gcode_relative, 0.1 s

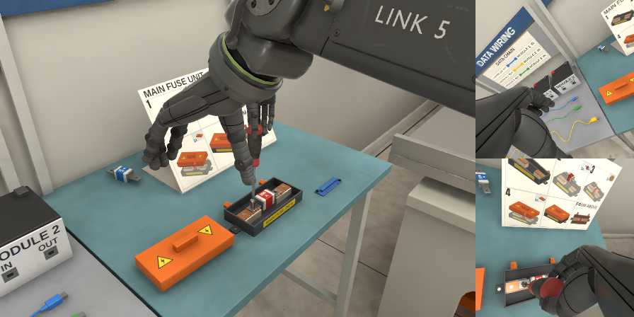R 537 -35 243, -17 33 -93, 44 -82 -37, 23, tips 13 23 104, 17 58 105, 3 58 105, -10 53 102, -23 55 92. L 399 376 425, 0 0 -100, -100 0 0, 81, tips 13 10 103, 18 -89 104, 3 -90 105, -11 -90 102, -24 -88 86. Base. Camera 201 678 648, 40 -76 -51, -89 -47 -1

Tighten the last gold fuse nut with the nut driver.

T1 G91 G1 X0.0 Y0.0 Z0.0 A0.2 B-0.3 C-6.9 S7.9
T1 M100 (thumb) 0.4 -1.2 0.9
